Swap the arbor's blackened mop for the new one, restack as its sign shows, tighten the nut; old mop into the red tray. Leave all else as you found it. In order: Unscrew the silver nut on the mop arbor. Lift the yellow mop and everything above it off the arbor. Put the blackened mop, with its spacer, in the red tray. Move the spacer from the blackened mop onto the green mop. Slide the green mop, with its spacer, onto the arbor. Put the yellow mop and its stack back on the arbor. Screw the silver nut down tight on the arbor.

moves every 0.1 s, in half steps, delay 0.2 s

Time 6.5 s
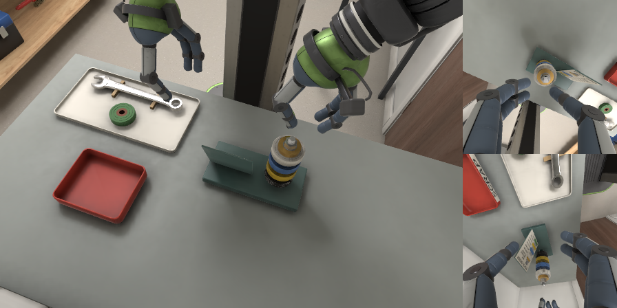C558 R483601355526596486548500588066t500458645i512541647m488541647e470567462 L534592326500600500400500494030t500524645i512477647m488477647e563565408

R399500538500514500500 L383498515500514500500 B496516525
R396498537500514500500 L383498515500514500500 B496517525
R395498539500514500500 L380498514500514503500 B496517525
R396498537498514501500 L383500515500514503500 B496516525
R398500539501514502500 L383498515500514503500 B496516525
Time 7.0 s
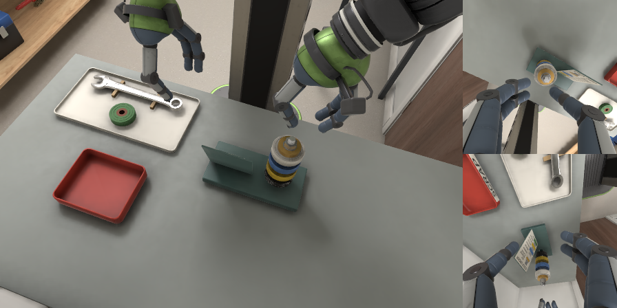C558 R483601355526595486548500588066t500458645i512541647m488541647e478568462 L534592326501600500400501494030t500524645i512477647m488477647e573563407

R398498539501514502500 L383498515500514500500 B496517525
R399498538501514502500 L385498513500514500500 B497517524
R401498536500512500500 L386498512500512500500 B497516524
R404498534498512501500 L389500512500512500500 B496515523
R404500534500512500500 L392498513498512501500 B496515522
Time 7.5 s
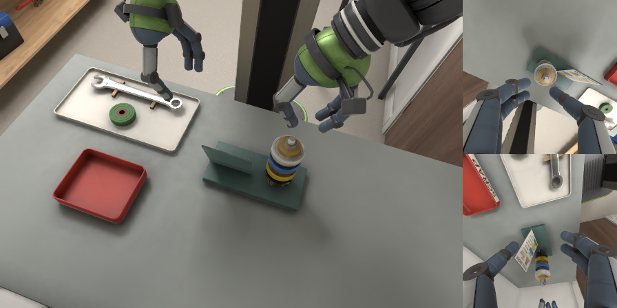C558 R483601355526596486548500588066t500458645i512541647m488541647e487569461 L534592326501600500400501494030t500524645i512477647m488477647e581561405

R408500536498512501500 L396498514498512501500 B496514522
R411498533500512500500 L400496514498512501500 B497514521
R417498531500512500500 L405498513500512500500 B497513520
R422500527501512502500 L409498509501510502500 B497513518
R426500526501510502500 L415500509501510502500 B497512518
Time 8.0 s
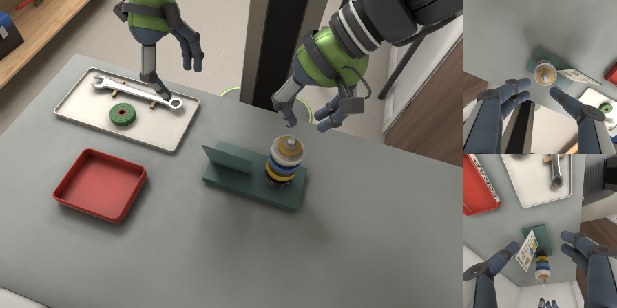C558 R482601355526595486548500588066t500458645i512541647m488541647e493569460 L534592327501600500400501494030t500524645i512477647m488477647e585558405

R430500525500510500500 L419498508498508501500 B498511516
R436498526498508501500 L428498509498508501500 B498510515
R441498522498508501500 L432498508498508501500 B498509514
R447498520498506501500 L439498508500508500500 B498508513
R454498516500506500500 L448496506 B498507511
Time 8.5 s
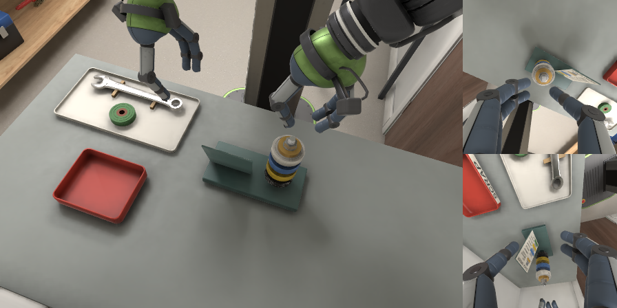C558 R482601355526596485549500587066t500458645i512541647m488541647e501569458 L533593326500600500400500494030t500524645i512477647m488477647e589553403

R460498514500506500500 L455498505500506500500 B498506509
R467498514 L463498505 B499505507
R473498511500504500500 L470498504498504501500 B500504505
R479500509 L477500506 B500503504
R487500506501502502500 L485500504
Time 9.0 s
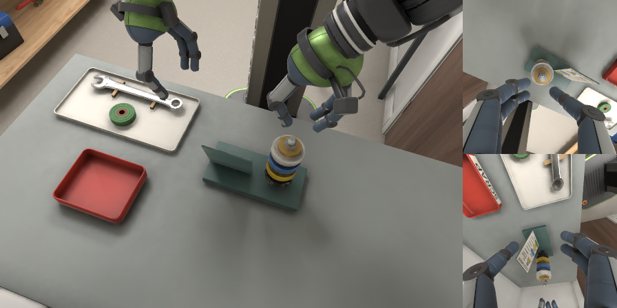C558 R481601355526595485549500587066t500458645i512541647m488541647e505569457 L532592327500600500400500495030t500524645i512477647m488477647e590551403

L493498503 B499500501
hold
hold
hold
hold
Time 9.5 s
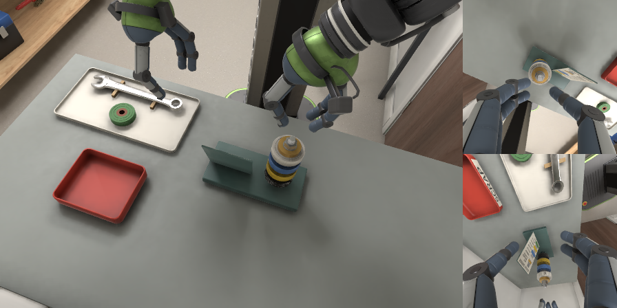C558 R479601356525596486549500587066t500458645i512541647m488541647e505569457 L530592327500600500400500495030t500524645i512477647m488477647e589550403

L503500500500502500500i500501500m500501500
L501502502500512500500t500498500i500502500m500502500
L501506502500524500500t500491497i500507498m500507498
L503512503500544500500t500498500i500502500m500502500
L503518503500560500500t500491498i500508498m500508498
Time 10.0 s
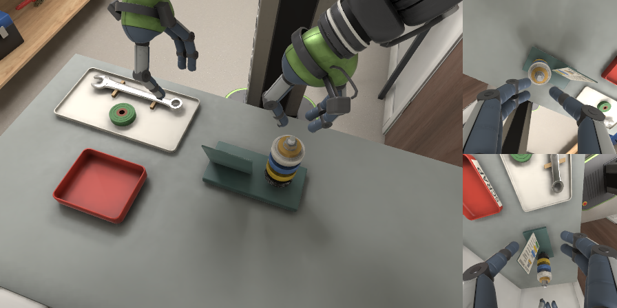C558 R480601356525596486549500587066t500458645i512541647m488541647e505569457 L530593327500600500400500500025t500521645i512479646m488479646e589550402

L501522502500572500500t500502502i500499501m500499501
L500524500501578502500t500497499i500503499m500503499
L501524502501580502500t500504501i500497501m500497501
L501524502501580502500
L501524504500580500500
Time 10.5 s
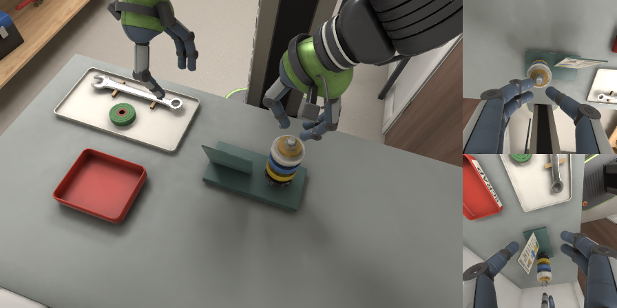C558 R480601356525596486549500587066t500458645i512541647m488541647e505569457 L530597327500600500408501539017t500517644i512483646m488483646e587546397

L501522504500576500500t500501501
L501518504500564500500
L503512503501550502500
L503508503
L503502503500516500500
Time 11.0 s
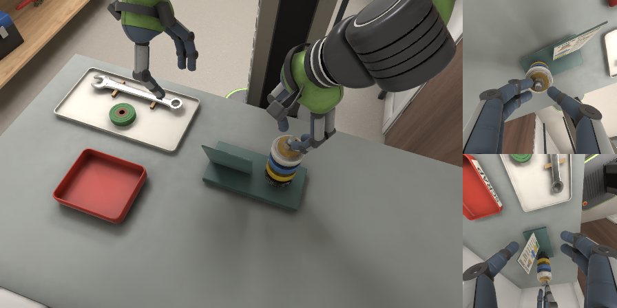C558 R479601356525596486549500587066t500458645i512541647m488541647e505569457 L530602327500600500440500580022t500520646i512481646m488481646e582534388

hold
L503498503
hold
hold
hold
L504502502
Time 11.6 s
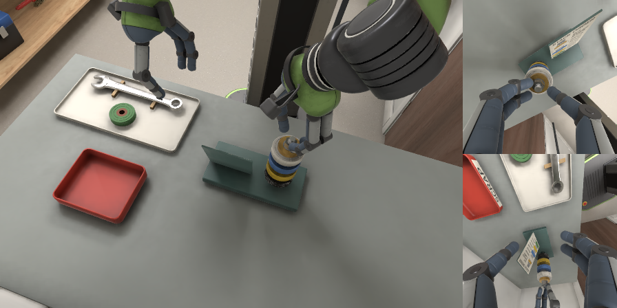C558 R480601356525596486549500587066t500458645i512541647m488541647e505569457 L530602327500600500446500584022t500520646i512481646m488481646e581532387

L504506502
L504510502
L504512502
L504512502
L504512502
L503512503
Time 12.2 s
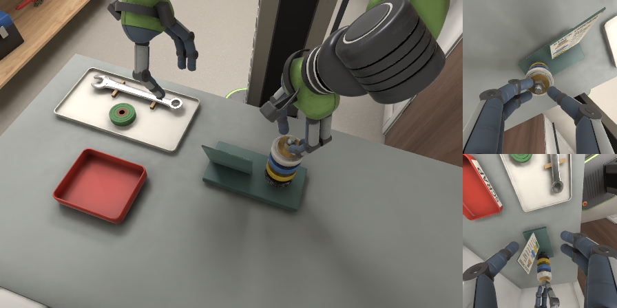C558 R480601356525596486549500587066t500458645i512541647m488541647e505569457 L530604326500600500446500584022t500520646i512481646m488481646e581532387

L503512503
L503512503
L503512503
L504498505
hold
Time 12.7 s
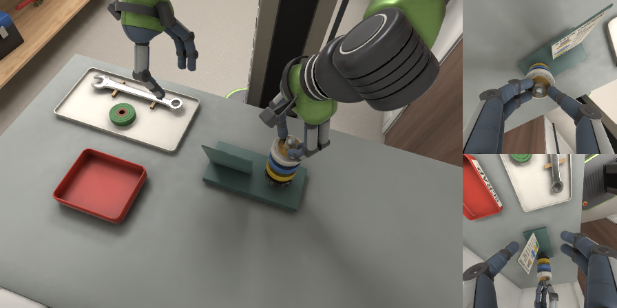C558 R480601356525596486549500587066t500458645i512541647m488541647e505569457 L530606326500600500446500584022t500520646i512481646m488481646e580530386

hold
Li500499501m500499501
hold
hold
L505496506495548504500t500499500i500500501m500500501
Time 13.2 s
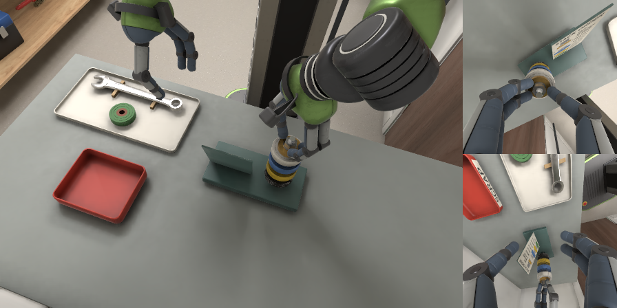C558 R479601356525596486549500587066t500458645i512541647m488541647e505570457 L530606326500600500446500584022t500520646i512481646m488481646e580531386

L506494508491590505500t500493498i500505499m500505499
L505494509491596505500t500485494i500511496m500511496
L503494507497562503500t500478490i500518493m500517493
L501496504503488500500t500488495i500510496m500509496
L501496502507420499500m500507498
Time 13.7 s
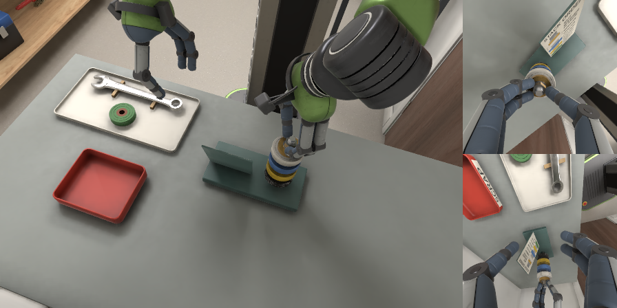C558 R480601356525596486549500587066t500458645i512541647m488541647e505570457 L531606327498600496476503597013t500515644i512485646m488485646e578527385

L500498500509370498500t500491497i500507498
L501496502509346498500i500506498
L501498502507336499500
L501498502504332502500t500491497i500505499m500505498
L501498502503332503500t500492497i500504499
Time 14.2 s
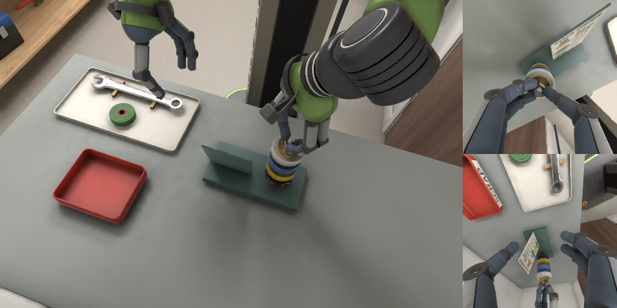C558 R480601356525596486549500587066t500458645i512541647m488541647e505569457 L530606326501600499430501571009t500514644i512488645m488488645e584539392

L504498502501332504500i500503499m500504498
L504498502498334504500t500493498m500503499
L504498502498340504500t500494498i500502499
L501498502498370504500t500497499i500501500m500501500
L501498502498412504500t500500499i500499500m500499500
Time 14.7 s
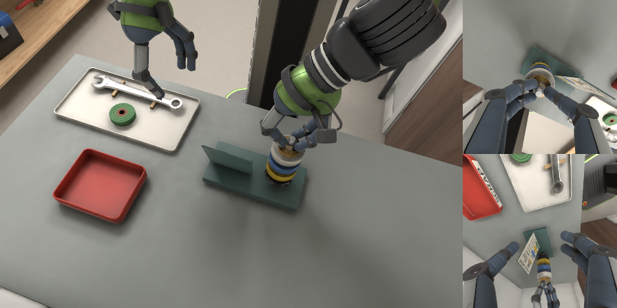C558 R479601356525596486549500587066t500458645i512541647m488541647e505569457 L530606326502600501405502469010t500515644i512488645m488488645e590553407

L503498503497488503500t500501500i500498500m500498500
L501498504498562501500t500503500i500496500m500497500
L501498504498618501500t500503500i500495500m500496500
L500498503498646501500t500503500m500496500
L500498503500660503500
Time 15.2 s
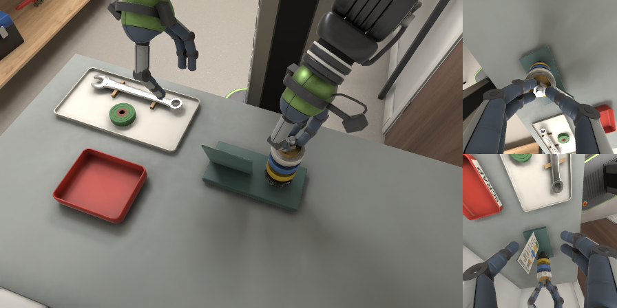C558 R480601356525596486549500587066t500458645i512541647m488541647e505569457 L531606326500600501420501439014t500517644i512486645m488486645e590555410

L500496503499664506500t500500499
L500494503499666506500
L501494504499666506500t500500501i500500501m500500501
L501494504495666504500t500499501i500502501m500502501
L502494509493664503500i500503501
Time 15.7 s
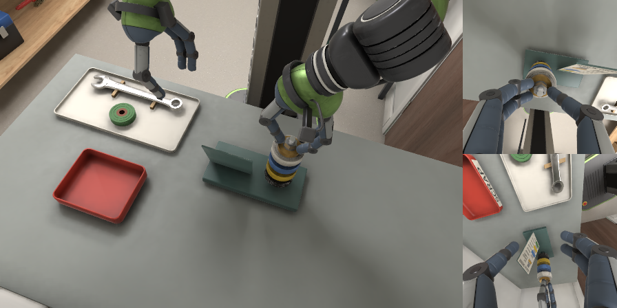C558 R480601356525596486549500587066t500458645i512541647m488541647e505569457 L531606326501600499412501547021t500520644i512482645m488482645e585541393

L502492509495636504500t500497501m500503501
L503492510497596503500t500496500i500502500
L501494507501518502500t500501500m500501500
L501498504504440499500t500495498i500505498m500505498
L501500502509380498500t500491497i500509498m500508497
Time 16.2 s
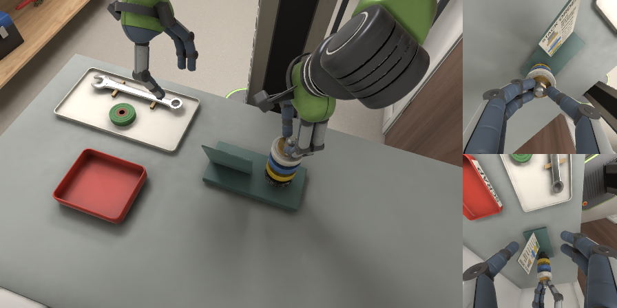C558 R479601356525596486549500587066t500458645i512541647m488541647e505569457 L531606326497600496480503598016t500518645i512484647m488484647e578526384

L501498502509350498500t500488496i500510497m500510497
L501498504508340501500
L501498504504334502500t500492497i500506498m500506498
L503498503503334503500t500493498i500505499m500504499
L503498503501332504500t500495498i500504499m500503499
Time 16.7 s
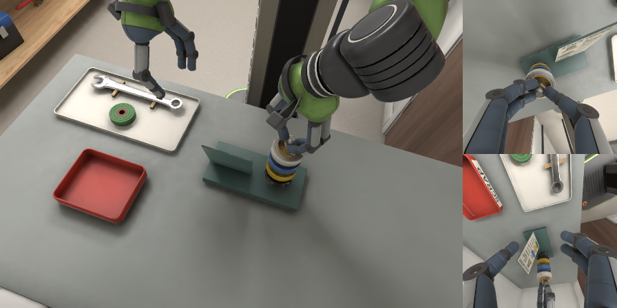C558 R480601356525596486549500587066t500458645i512541647m488541647e505569457 L530606326501600499425502566010t500515644i512488646m488488646e584538391

L503498503500334503500t500496499i500503499
L503498503498338504500t500496499i500502499m500502499
L501498502498364504500t500498500i500501500m500501500
L500498503495402504500t500499500i500499500m500499500
L500498503497474503500t500501499i500498500m500498500
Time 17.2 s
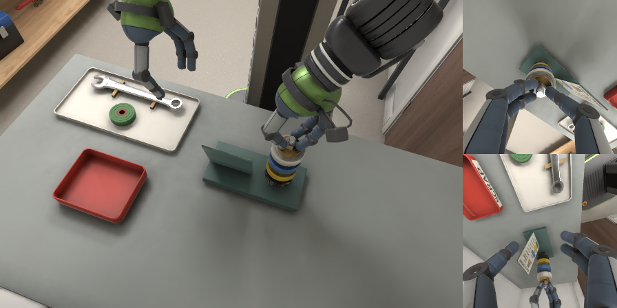C558 R479601356525596486549500587066t500458645i512541647m488541647e505569457 L531606326502600502407502463011t500517645i512489646m488488646e590553407

L500498503498548501500t500502499i500497500m500496500
L500498503498608501500t500503500i500496500m500495500
L500498503498642501500t500505500i500492500m500493500
L500498503498658504500t500506500
L498496501498664504500t500505500
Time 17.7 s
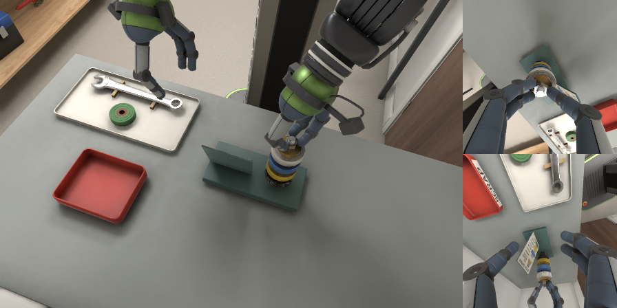C558 R480601356525596486549500587066t500458645i512541647m488541647e505569457 L531606326501600501409501459019t500520645i512485646m488484646e590553407

L500494503499666506500t500500501m500498501
L500494503499666506500t500501501i500500501
L501494504498666504500t500492500i500504500m500504500
L502494506494666505500t500495500m500505500
L503492510493644503500t500495500i500505500m500505500
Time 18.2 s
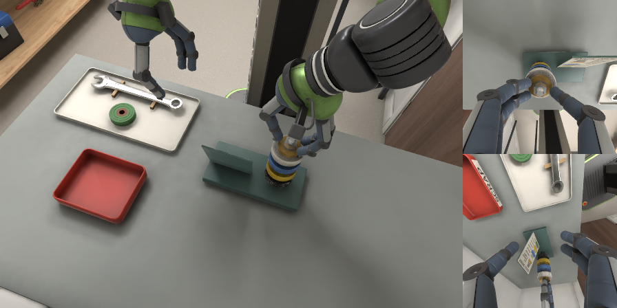C558 R480601356525596486549500587066t500458645i512541647m488541647e505569457 L531606326501600499415501553028t500524646i512478646m488479647e586542394

L503492510495606504500t500499500i500501500m500501500
L502494509500534500500t500493497i500504498m500505498
L501496504504454499500t500484494i500512496m500512496
L501498502509390498500t500498500i500502500m500502500
L501500502509356498500t500498500i500502500m500503500
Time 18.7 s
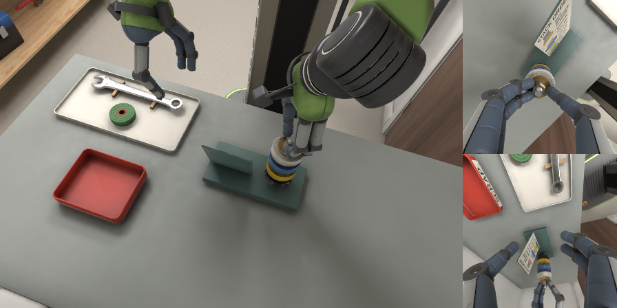C558 R479601356525596486549500587066t500458645i512541647m488541647e505569457 L531606327497600496481503598014t500516644i512484646m488485646e578527384

L501500502508340501500t500491496i500506498m500506497
L501500502506334501500t500487494i500508497m500508496
L501500502503332503500t500489496i500506498m500506498
L501498502500332503500i500507498
L504498502498334504500
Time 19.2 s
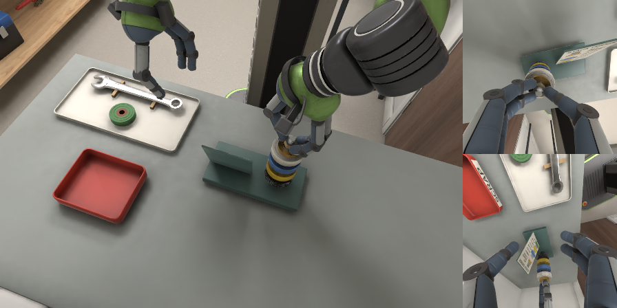C558 R479601356525596486549500587066t500458645i512541647m488541647e505569457 L530606326502600500409501542010t500514644i512487645m488488645e587545397

L504498502498336504500
L503498500498358504500t500495498i500503499m500503499
L501498502498394504500t500499500i500499500m500499500
L501498502497432503500t500501500i500498500m500498500
Lt500502500i500497500m500497500
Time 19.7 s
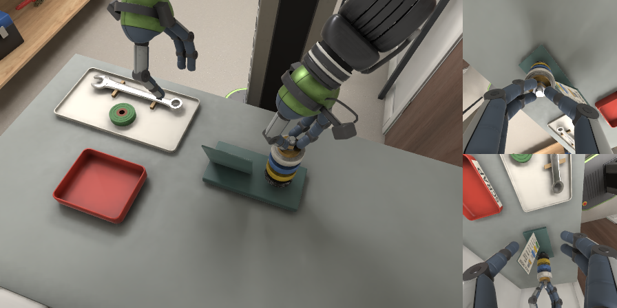C558 R479601356525596486549500587066t500458645i512541647m488541647e505569457 L531606326501600502418502442011t500516644i512487645m488488645e590555410

Lt500503500i500496500m500496500
hold
L501498502498498501500t500502499
Lt500501500i500498500m500496500
Lt500502501i500498501m500496501
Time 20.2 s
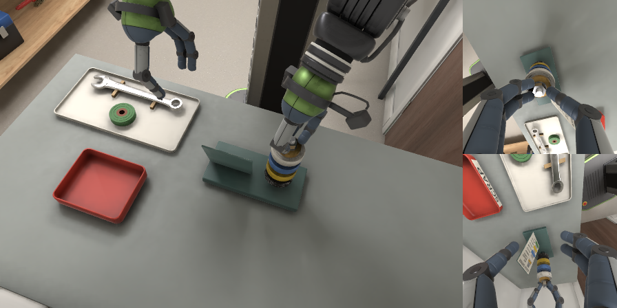C558 R480601356525596486549500587066t500458645i512541647m488541647e505569457 L531606326500600501433500426019t500519645i512482646m488484646e590555411

L503498503500524500500t500502501i500497501
L503498503500570500500t500502501m500498501
L500498503500614500500m500498500
L500498503498644501500
L498498501500658503500t500501500m500499500
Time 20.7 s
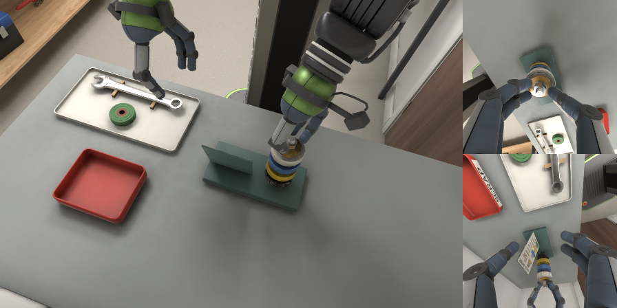C558 R480601356525596486549500587066t500458645i512541647m488541647e505569457 L531606326500600501425501434024t500521645i512479646m488480646e590555411

L498496501498664504500
L498494501499666506500
L501494504499666506500
L501494504498666504500t500495500i500505500m500505500
L503494507495666504500
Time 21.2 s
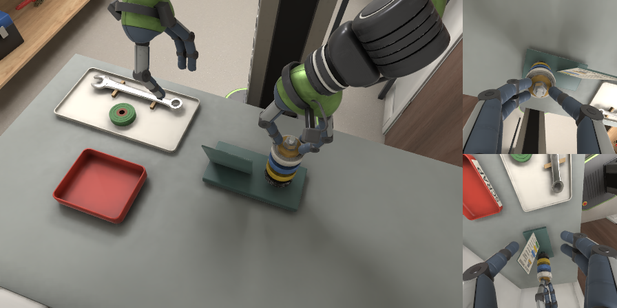C558 R480601356525596486549500587066t500458645i512541647m488541647e505569457 L531606326501600499408501539027t500522645i512479647m488478646e586542394

L502492509494648505500t500495500i500505500m500505500
L503492510495610504500t500499500i500501500m500501500
L502494509498546501500t500493497i500504498m500504498
L502496506504466499500t500485494i500510496m500510496
L501498502509400498500t500484494i500512496m500512496
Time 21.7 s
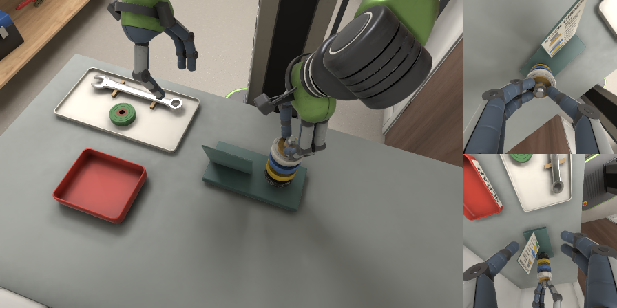C558 R479601356525596486549500587066t500458645i512541647m488541647e505569457 L531606326497600496479503598018t500518646i512484647m488483646e577526384

L502498499509360498500t500487495
L503498500507342499500t500488495i500508497m500508497
L501498502506334501500t500489496i500505498m500506498
L501498502503332503500t500491497i500504499
L501498502501332504500t500492497i500503499m500505499
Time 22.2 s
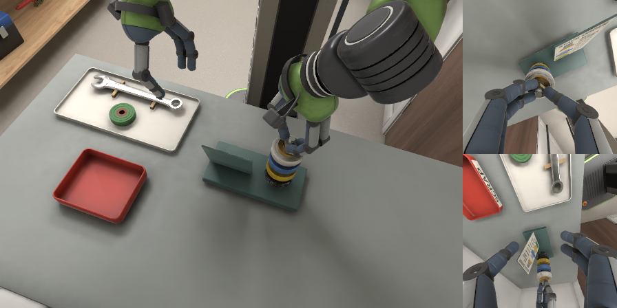C558 R479601356525596486549500587066t500458645i512541647m488541647e505569457 L530606326501600499422501563009t500514644i512488645m488487645e585541393

L504498502500332503500m500504499
L504498502498334504500t500493497i500503499
L503498503498352504500t500495498i500502499m500502499
L501498502497390505500t500499500i500501500m500501500
L500498503497448503500t500501500i500499500m500498500
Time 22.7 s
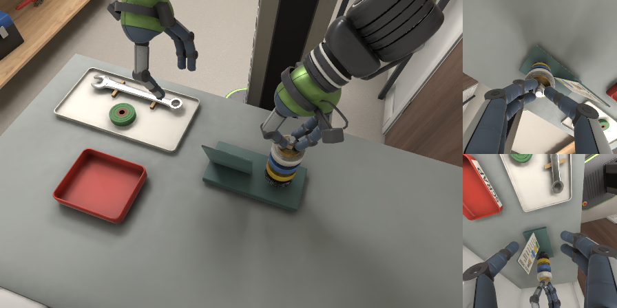C558 R479601356525596486549500587066t500458645i512541647m488541647e505569457 L530606326502600501405502468010t500515644i512488645m488487645e590552406

L501500504497524503500t500502500i500497500m500497500
L501500504498588501500t500503500i500496500m500496500
L501500504498632501500t500503500i500495500m500496500
L500496503500652503500
L498496501498662504500t500501499i500498500
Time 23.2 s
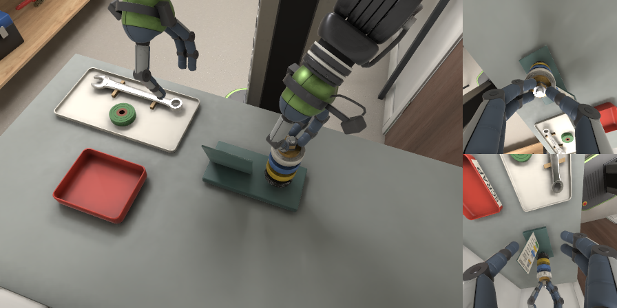C558 R480601356525596486549500587066t500458645i512541647m488541647e505569457 L531606326501600501417501445016t500518645i512486645m488484646e590555409

L498494501499666506500t500501499
L500494503499666506500i500499500m500499500
L501494504498666504500t500498501i500502501m500503501
L501494507495666504500t500499501m500503501
L502492509493654503500t500498501
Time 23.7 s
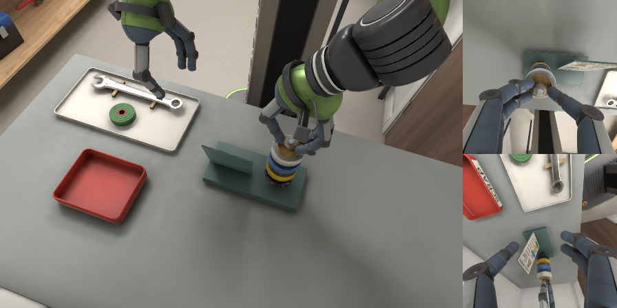C558 R480601356525596486549500587066t500458645i512541647m488541647e505569457 L531606326501600500411501545022t500521644i512482645m488481646e586543395

L503492510495618504500t500501500i500499500m500499500
L502494509497562503500t500493498i500505498m500505498
L502496506503480500500t500485494i500511496m500511496
L501498502507412499500t500479491i500517494m500517494
L501498502509366498500t500485494i500512496m500514495
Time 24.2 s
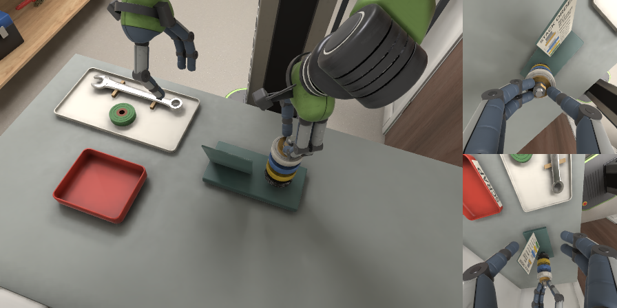C558 R479601356525596486549500587066t500458645i512541647m488541647e505569457 L531606327497600496481503598018t500519645i512484646m488484646e577526384

L501498502510344500500t500491496i500506498m500508497
L501498502506336501500
L501498502504332502500t500490496m500508497
L501498502503332503500t500489496
L501498502501332504500
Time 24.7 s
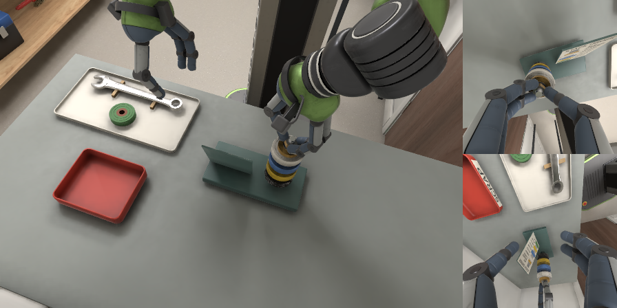C558 R480601356525596486549500587066t500458645i512541647m488541647e505569457 L530606326502600499412502548009t500515643i512489645m488488645e586544396

L503498503498334504500
L501498502498346504500t500492497i500503499m500505498
L501498502495382504500t500498500i500501500m500501500
L500498503495432504500t500501500i500499500m500499500
L501498504497510503500t500502500i500498500m500498500
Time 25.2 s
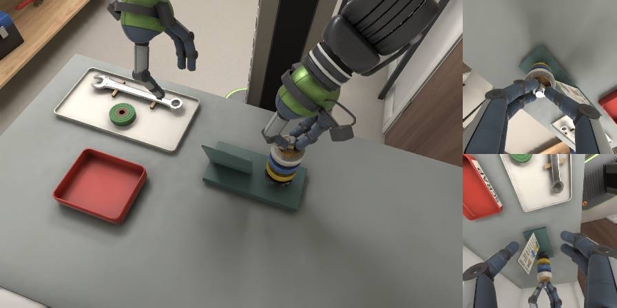C558 R479601356525596486549500587066t500458645i512541647m488541647e505569457 L531606326501600502412502453009t500515643i512489645m488488645e590553408

L501500504498578501500t500503500i500497500m500497500
L500500503498626501500t500503500i500496500m500497500
L500498503498650501500
L497496503498660504500t500501499
L500494503499666506500
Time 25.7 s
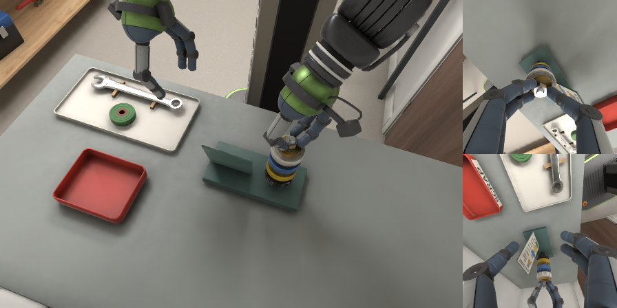C558 R480601356525596486549500587066t500458645i512541647m488541647e505569457 L531606326501600501406502466018t500520644i512486645m488484646e590552406

L500494503499666506500i500499500m500499500
L501494504498666504500t500500502i500500502m500502501
L502494506495666504500i500501502
L502494509493660503500t500499502
L502494509495626504500t500497500
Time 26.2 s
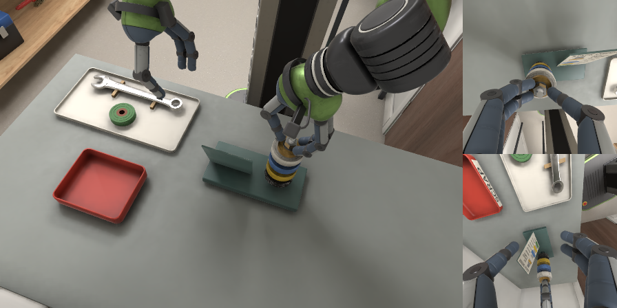C558 R480601356525596486549500587066t500458645i512541647m488541647e505569457 L531606326500600498427502569019t500520644i512484646m488484646e583536390

L502494509t500496500i500501500
L502494506503496500500t500497499i500503499m500503499
L501496504507424499500t500494498i500507498m500507498
L501498502509372498500t500491497i500509497m500509497
L500498503509348498500t500497499i500503499m500503499
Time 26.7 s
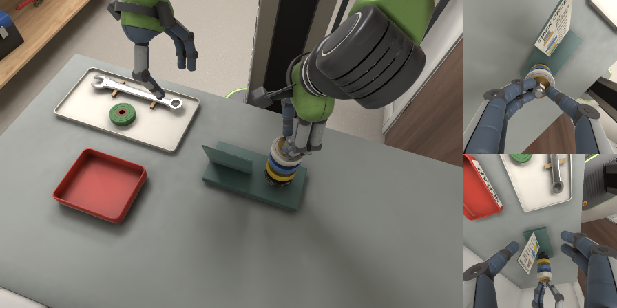C558 R479601356525596486549500587066t500458645i512541647m488541647e505569457 L530606326497600496480503598015t500517645i512485647m488485647e577526384

L500498503506338501500
L500498503504334502500t500498499
L500498503503334503500t500496499i500503499m500504499
L501498502501334504500
L501498502500336503500t500495498
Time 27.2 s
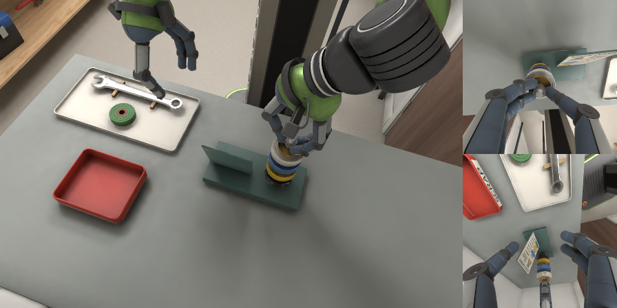C558 R480601356525596486549500587066t500458645i512541647m488541647e505569457 L531606326501600500405501531012t500517645i512488646m488487646e588547399

L501496502497342503500t500496499
L498496501497376503500t500498500i500501500m500501500
L498496501497414503500t500501500i500499500m500499500
L498498501497454503500t500502500i500498500m500497500
L501498502497478500500t500504500i500497500m500496500
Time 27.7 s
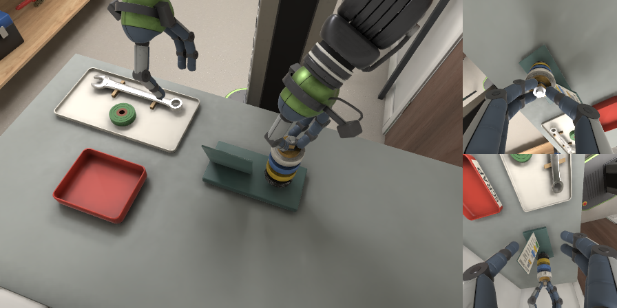C558 R480601356525596486549500587066t500458645i512541647m488541647e505569457 L531606326500600502419501441012t500517645i512488646m488488646e590554409

Lt500504500i500496500m500496500
L501498502i500493500m500494500
Lt500502500m500495500
Li500496500
Lm500498500
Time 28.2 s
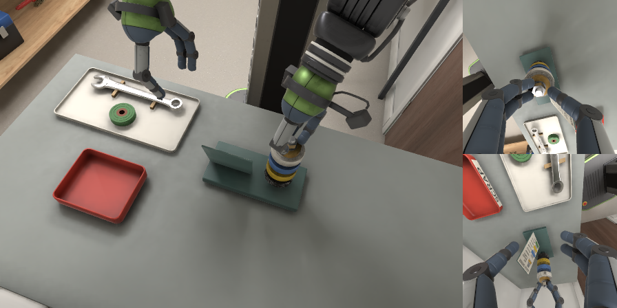C558 R479601356525596486549500587066t500458645i512541647m488541647e505569457 L530606326499600500433500426023t500521645i512481646m488482647e590555411

hold
L504498502
L506500501
Lt500501500
L506500501
L504498502
hold
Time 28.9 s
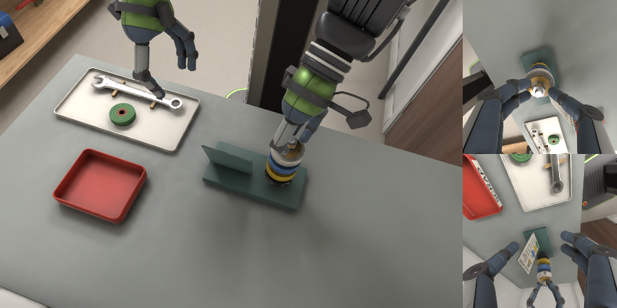C558 R479601356525596486549500587066t500458645i512541647m488541647e505569457 L531606326500600500433500426026t500522645i512478647m488479647e590555411

hold
L503498503500546500500
L504498505500594500500
L503498503500634500500
L501498502500654503500
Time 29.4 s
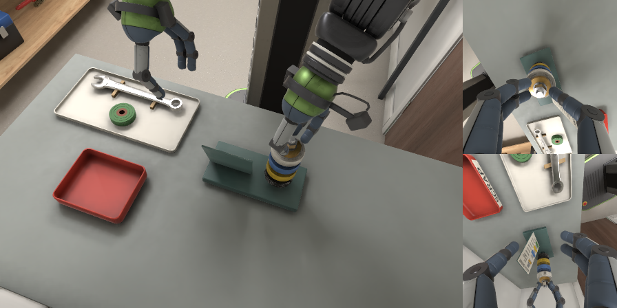C558 R479601356525596486549500587066t500458645i512541647m488541647e505569457 L531606326500600501426501433027t500523645i512478647m488479647e590555411

L500498503498662504500
L498496501499666506500
L498496504499666506500
L500494503499666506500t500498500i500503500m500503500
L502494506495666504500t500496500i500505500m500505500
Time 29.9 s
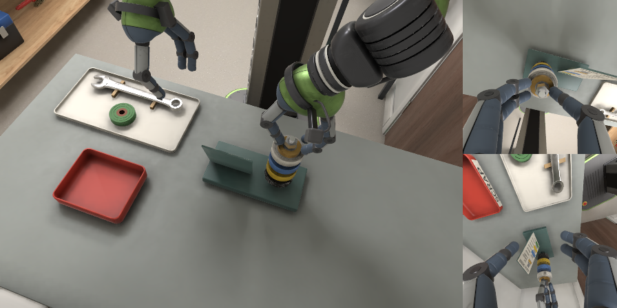C558 R480601356525596486549500587066t500458645i512541647m488541647e505569457 L531606326501600499408501539027t500523645i512478647m488479647e587545396

L502492509493662503500
L503492510494630502500t500501500i500505500m500505500
L503492510497584503500t500497499i500502499m500503499
L502496506503504500500t500488496i500509497m500509497
L501498504507430499500t500479492i500514494m500514494
